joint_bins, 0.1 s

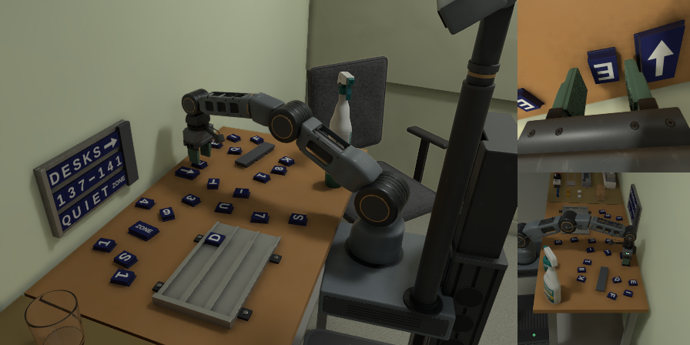R joints 18 55 43 0 81 -2, 647 -192 40, 1 0 -100, 27 96 1, 48. Torso joints 467. Base. Camera 111 970 690, 24 -84 -49, -96 -27 0

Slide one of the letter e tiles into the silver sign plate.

128 132 122 128 131 128 130 128 128 128 128
